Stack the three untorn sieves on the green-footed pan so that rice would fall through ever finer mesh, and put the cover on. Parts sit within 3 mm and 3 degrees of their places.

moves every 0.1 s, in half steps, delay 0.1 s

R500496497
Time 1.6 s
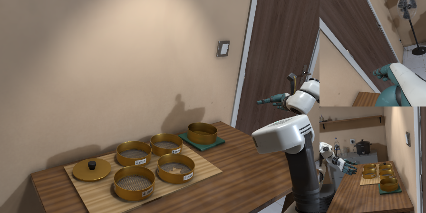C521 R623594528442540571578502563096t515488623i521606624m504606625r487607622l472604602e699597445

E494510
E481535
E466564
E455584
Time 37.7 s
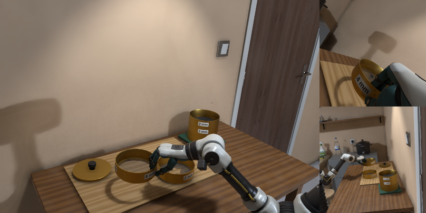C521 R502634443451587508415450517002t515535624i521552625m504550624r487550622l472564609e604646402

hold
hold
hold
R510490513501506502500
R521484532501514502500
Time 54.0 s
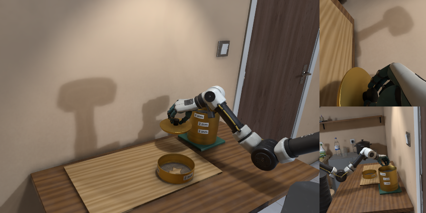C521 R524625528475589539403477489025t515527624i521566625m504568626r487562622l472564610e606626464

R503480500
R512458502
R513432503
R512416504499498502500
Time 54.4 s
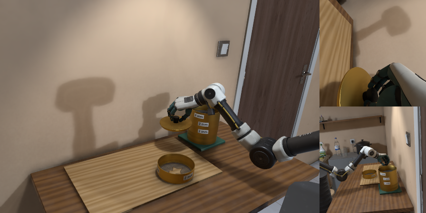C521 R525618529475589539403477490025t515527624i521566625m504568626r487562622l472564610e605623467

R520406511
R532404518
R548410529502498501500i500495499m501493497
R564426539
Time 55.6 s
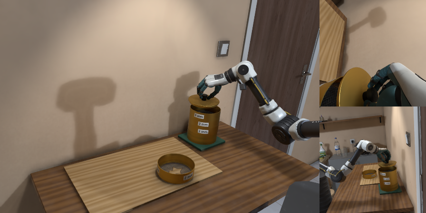C521 R561603553472588538404475486025t515527624i521566625m504568625r487562622l472564610e639611492

R510512503
hold
hold
hold
R503500497494500501500t501512497
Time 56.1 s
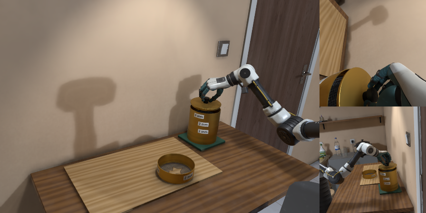C521 R562605554472588538404475486025t515527624i521566625m504568625r487562622l472564610e641612492

R504506495490500502500
R502510494490500502500
R502510494
R501510496
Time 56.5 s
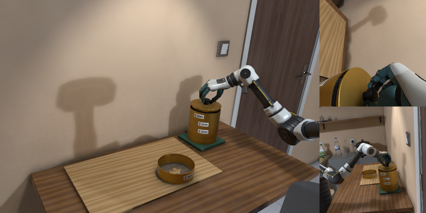C521 R562607554471590532404473488025t515527624i521566625m504568625r487562622l472564610e643612492

R501508496
R498506496
R500504497
hold
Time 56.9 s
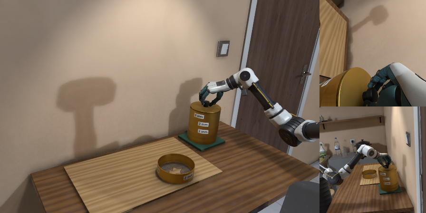C521 R562610554471590532404473488025t515527624i521566625m504568625r487562622l472564610e643613492

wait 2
R501496496
Rt500509498i500496499m500494498
Rt500503499i500499499m500498499
R500498497t500499500i500501500m500501500r500501500l500501500
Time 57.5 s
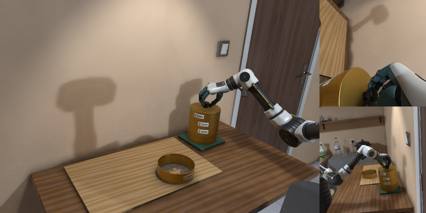C521 R562611554471590532404473488027t515526624i522566625m504568625r487562622l472564610e643613491

Rt500497500i500503500m500503500r500504500l500504500
R501494496t500495500i500505500m500505500r500506500l500506500
R501478496t500487500i500514500m500513500r500517500l499516500
R502460494t500492500i499507500m500505500r500510500l500510500
R514442480t500485500i499515500m500514500r500516500l500518499
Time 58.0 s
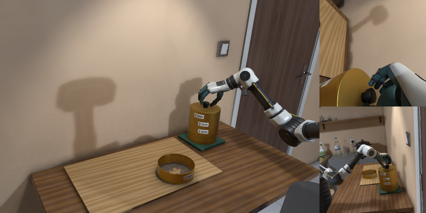C521 R562607553471590532404473488047t515516624i522577625m504578625r487576622l472577610e642612492

R526434462t500479500i500522500m500521500r500520501l500521495
R537436445t501476499i500525499m500526500r500526501l500523493
R542448439t500480498i500517499m500520499r500522499l500516493
R534462448i500508499m500510499
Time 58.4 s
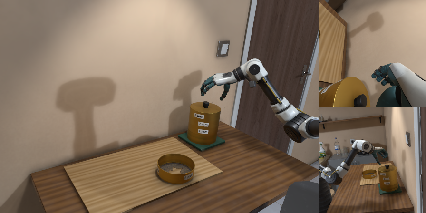C521 R569595544471590533404473488095t515492624i521602625m504603626r487601623l472601604e653608495

R523474462t500495499i500504499
R510486478
Rl500501500
hold
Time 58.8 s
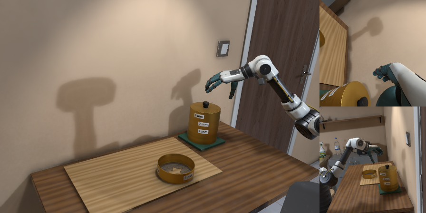C521 R572592539471590533404473488096t515487623i521605624m504606625r487606622l472604602e660606495

hold
hold
hold
hold
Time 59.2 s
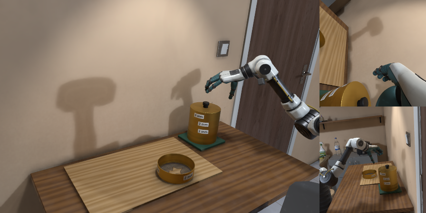C521 R572592539471590532404473488096t515487623i521606624m504606625r487606622l472605602e660606495

hold
hold
hold
hold
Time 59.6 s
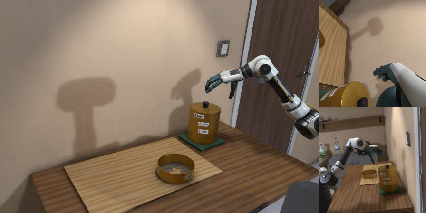C521 R572592539471590532404473488096t515487623i521606624m504606625r487606622l472605602e660606495

hold
hold
hold
hold
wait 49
done
